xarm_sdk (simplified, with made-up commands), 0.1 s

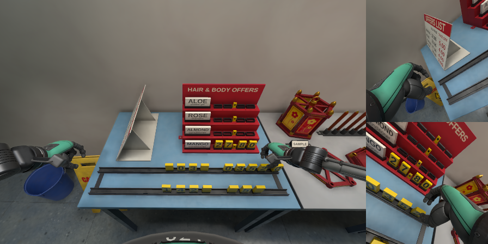R 409 -362 89, 1 -1 -100, 100 -1 1, 29, tips 15 25 124, 24 69 125, 7 69 125, -10 40 66, -21 39 60. L 345 378 186, 0 0 -100, -100 0 0, 5, tips 15 -39 124, 21 -82 125, 6 -37 72, -10 -40 66, -22 -39 60. Base. Head 0 46. Camera 82 0 669, 70 0 -72, 0 -100 0
right.set_servo_cartesian([408.9, -362.1, 89.1, 179.7, 0.3, 89.5])
right.set_gripper_position(260)
right.move_thumb(15.2, 24.6, 124.1)
right.move_index(23.6, 69.1, 125.1)
right.move_middle(6.7, 68.9, 125.2)
right.move_ring(-9.8, 40.1, 66.2)
right.move_little(-21.0, 38.8, 59.6)
left.set_servo_cartesian([345.4, 377.7, 186.4, 179.8, 0.1, -90.3])
left.set_gripper_position(48)
left.move_thumb(14.9, -38.6, 124.4)
left.move_index(20.9, -81.5, 125.5)
left.move_middle(5.6, -36.5, 72.3)
left.move_ring(-9.8, -40.3, 66.1)
left.move_little(-21.6, -39.0, 59.8)
base.move(0.0, 0.0, 0.0)
head.move(0.0, 45.8)

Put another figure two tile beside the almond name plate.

right.set_servo_cartesian([403.9, -363.0, 82.8, 179.9, 0.2, 89.6])
right.set_gripper_position(264)
right.move_thumb(15.2, 24.6, 123.8)
right.move_index(23.4, 68.6, 125.0)
right.move_middle(6.7, 68.8, 125.2)
right.move_ring(-9.9, 40.1, 65.7)
right.move_little(-20.7, 38.7, 59.7)
left.set_servo_cartesian([345.8, 377.5, 186.0, 179.8, 0.1, -90.3])
left.set_gripper_position(43)
left.move_thumb(14.8, -39.3, 123.6)
left.move_index(21.2, -82.0, 125.6)
left.move_middle(5.6, -36.6, 72.3)
left.move_ring(-9.9, -40.9, 65.3)
left.move_little(-21.4, -39.0, 59.9)
